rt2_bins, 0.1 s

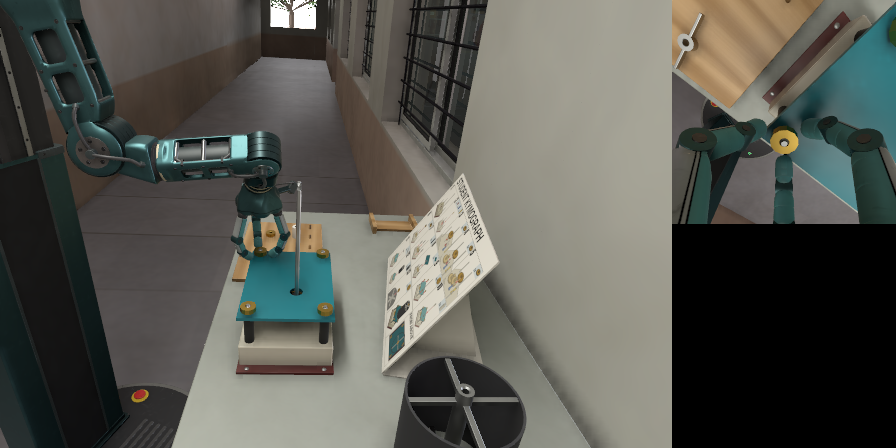R 342 186 129, 0 0 -100, 58 -82 0, 39, tips 0 -28 152, 24 14 152, -24 14 152. Base. Camera 720 -520 586, -26 86 -44, 95 32 6

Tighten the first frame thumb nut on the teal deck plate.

0 128 128 128 128 128 128 202 128 129 128 127 128 128 129 128 128 128 128 128
